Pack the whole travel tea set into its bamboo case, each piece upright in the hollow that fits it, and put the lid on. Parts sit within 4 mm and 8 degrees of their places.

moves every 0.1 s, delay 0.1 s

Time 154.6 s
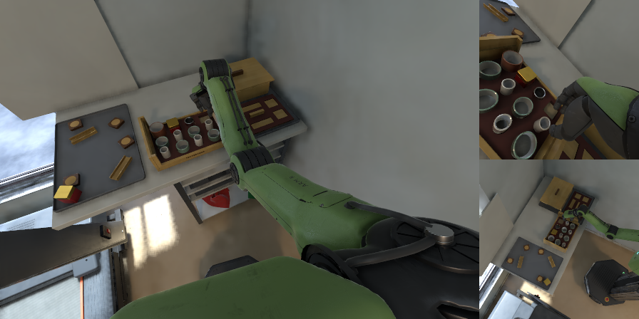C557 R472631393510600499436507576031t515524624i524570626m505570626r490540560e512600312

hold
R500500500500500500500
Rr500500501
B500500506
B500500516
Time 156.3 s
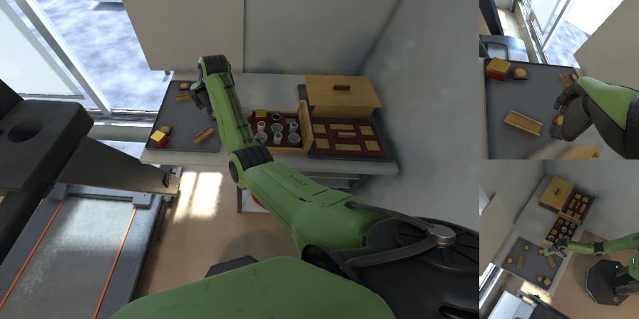C557 R472628393510600499436507576032t515523624i524570626m506570626r490540566e514599313

B500500565
B500500556
B500500546
R501500500 B500500535
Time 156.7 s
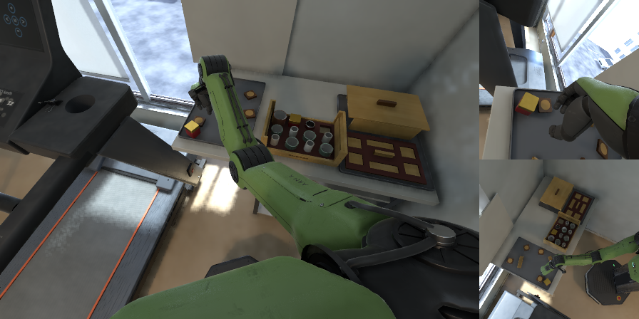C557 R472628393510600499436507576032t515523624i524570626m506570626r490540566e514599313

B500500524
R501500500 B500500512
R501499500
hold
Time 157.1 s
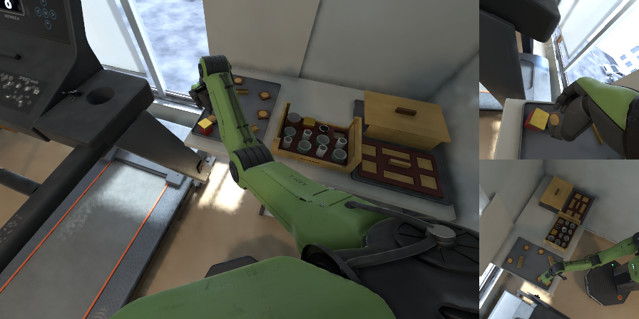C557 R472628393510600499436507576032t515523624i524570626m506570626r490540566e512599313

hold
hold
hold
R496501500502497500500
R492503500504495499500
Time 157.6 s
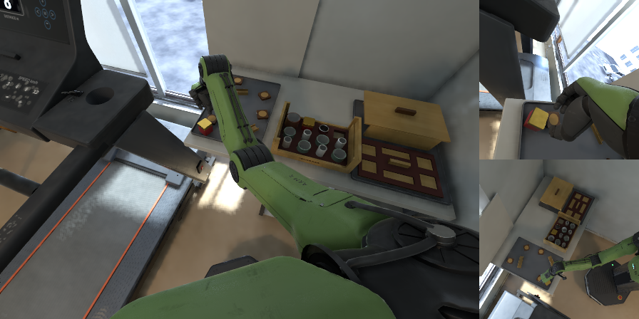C557 R472628393510600499436507576032t515523624i524570626m506570626r490540566e512599313

R489515500505493499500
R488528500506492499500t500496501i500504500m500504500
R492532500506494499500t500490501i500510500m500510500
R497526500506496499500t500491500
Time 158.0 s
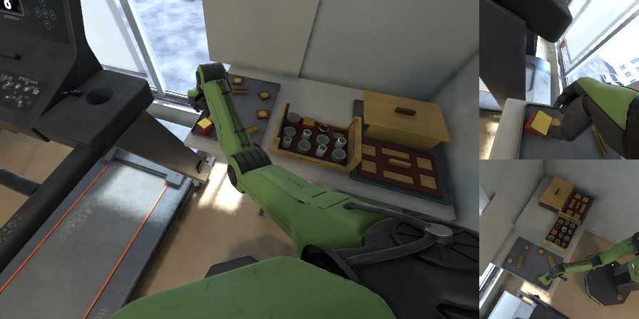C557 R468634394511599507429503570034t515523624i524571626m506571626r490540566e511601310

R499515499
R500506499501499500500
hold
hold
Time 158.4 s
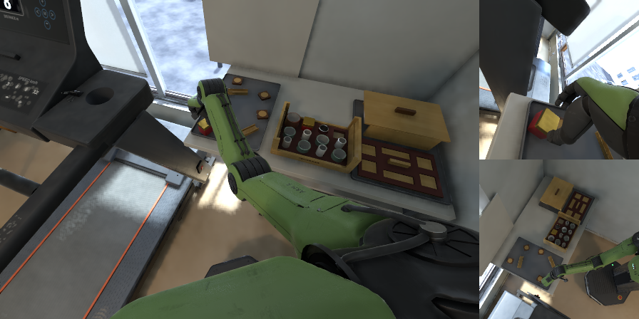C557 R468641394511599512426500567051t515514624i524580626m506580626r490540566e511604308

hold
R500504499
R500509499
R500513499
R500514500t500506500i500495500m500495500
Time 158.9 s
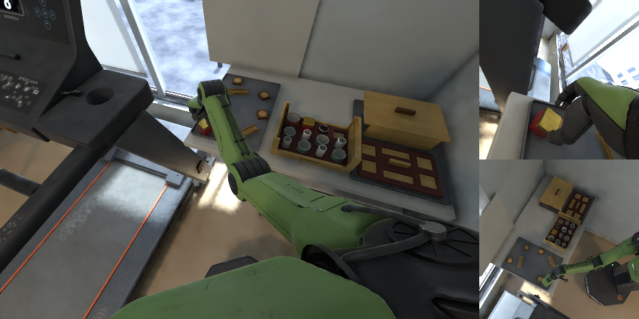C557 R468643394511599512426500568051t515514624i524580626m506580626r490540566e511604308

R500513500500500500500t500507500m500494500
R500510500i500494500m500494500
R500506500t500505500i500494500m500494500
Rt500503499i499498499m500498499
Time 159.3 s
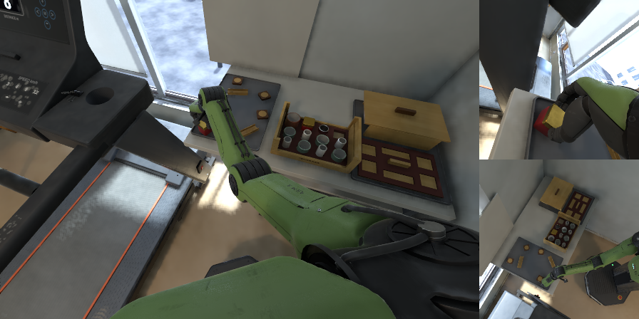C557 R468648394511599512426500568042t515519625i524575626m506575626r490540566e512605307

R501502500t501510498i499496499m500496498r500500498
Rt502517496i499493498m500493497r500500497
R500501500500500500500t502518497i499492499m500492498r500500497
Ri499491499m499491498r500500497
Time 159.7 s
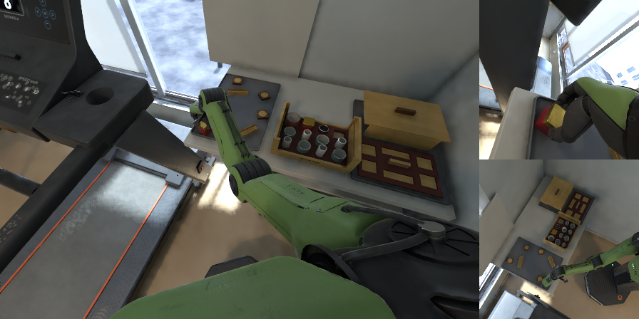C557 R468649394511599513426500568039t515520624i524574625m507574625r490540564e512605307

R501499500r500500497
R504489501500501500500r500500497
R511477503500502500500i499491498r500500497
R525468506500506500500
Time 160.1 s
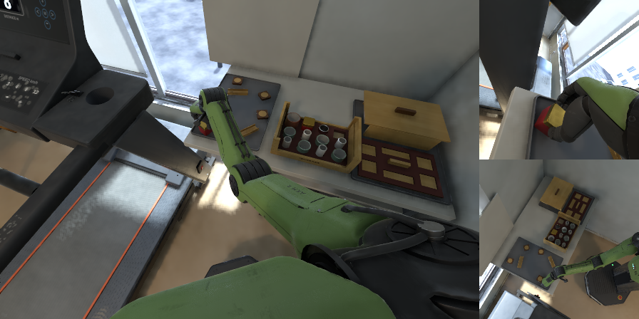C557 R468648393511599512427500568039t515520624i524574626m506574625r490540560e512605307

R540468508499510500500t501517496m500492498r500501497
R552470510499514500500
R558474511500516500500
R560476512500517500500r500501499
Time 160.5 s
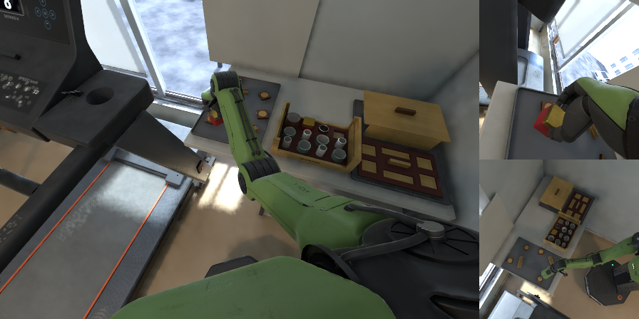C557 R483635397513599510436500577039t515520624i523574625m506574625r490541557e519606309

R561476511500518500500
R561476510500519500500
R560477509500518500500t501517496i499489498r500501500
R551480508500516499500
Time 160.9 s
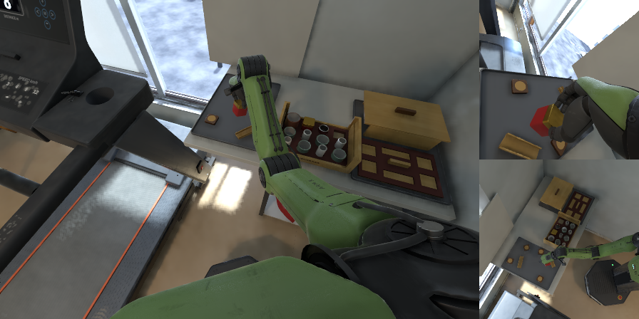C557 R508625401515599507459500591037t515521624i524574625m506572625r490542556e532607313

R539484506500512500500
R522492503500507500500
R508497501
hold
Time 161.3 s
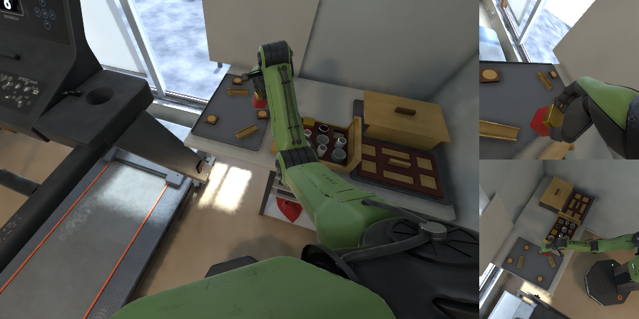C557 R524618404516599504476500597037t514521624i524574625m506572625r490543556e540605317

hold
B500500496
B500500484
R500500500 B500500467
